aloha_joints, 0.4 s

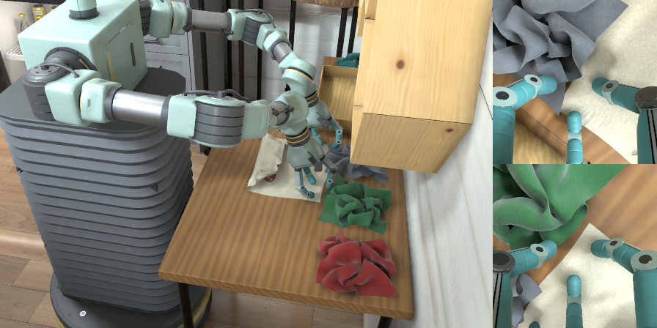R joints 92 10 -114 84 -129 73 62, 602 -18 20, 36 0 -93, -93 -1 -36, 44, tips 0 -31 147, 26 13 146, -26 14 146. L joints 76 33 -87 93 -148 90 -83, 607 163 20, 36 0 -93, -46 -87 -18, 44, tips 0 30 146, 27 -15 146, -26 -16 147. Torso joints 260. Base. Camera 618 -999 846, -16 77 -62, 98 20 0
[1.330, 0.571, -1.524, 1.625, -2.578, 1.570, -1.442, 0.31, 0.000, 0.030, 0.146, 0.027, -0.015, 0.146, -0.026, -0.016, 0.147, 1.610, 0.182, -1.983, 1.466, -2.246, 1.275, 1.074, 0.31, 0.000, -0.031, 0.147, 0.026, 0.013, 0.146, -0.026, 0.014, 0.146, 0.260, 0.000, 0.000, 0.000]

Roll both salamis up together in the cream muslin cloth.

[1.357, 0.545, -1.533, 1.543, -2.443, 1.634, -1.549, 0.33, 0.000, 0.031, 0.147, 0.026, -0.015, 0.146, -0.026, -0.015, 0.147, 1.601, 0.169, -1.957, 1.384, -2.081, 1.321, 0.910, 0.33, 0.000, -0.030, 0.147, 0.027, 0.017, 0.147, -0.027, 0.017, 0.147, 0.260, 0.000, 0.000, 0.000]
